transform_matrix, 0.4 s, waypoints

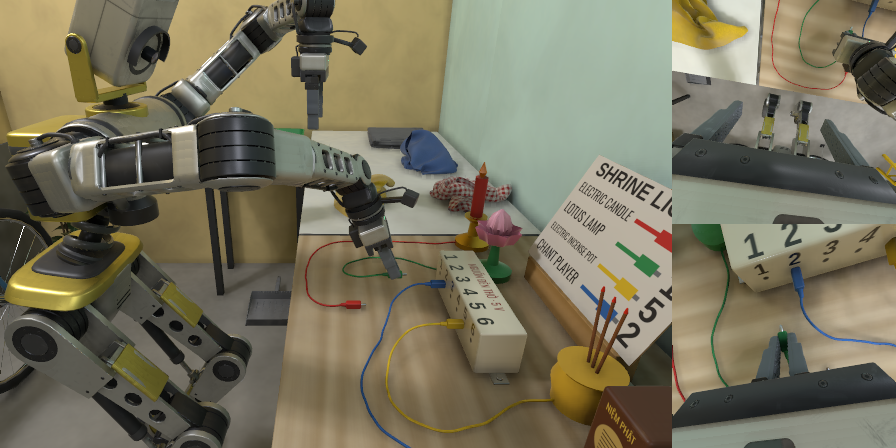R 553 -59 50, 42 1 -91, 2 -100 0, 12. L 392 95 308, 0 0 -100, 0 -100 0, 110. Base. Camera 463 -799 478, -3 91 -41, 100 4 1
right matrix: 0.906 0.025 0.424 0.553 0.022 -1.000 0.011 -0.059 0.424 0.000 -0.906 0.050; gripper: 0.012
left matrix: 1.000 0.001 0.000 0.392 0.001 -1.000 0.000 0.095 0.000 0.000 -1.000 0.308; gripper: 0.110
base: 0.000 0.000 0.000

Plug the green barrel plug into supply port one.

right matrix: 0.904 0.055 0.423 0.609 0.052 -0.998 0.020 -0.051 0.424 0.004 -0.906 0.052; gripper: 0.000
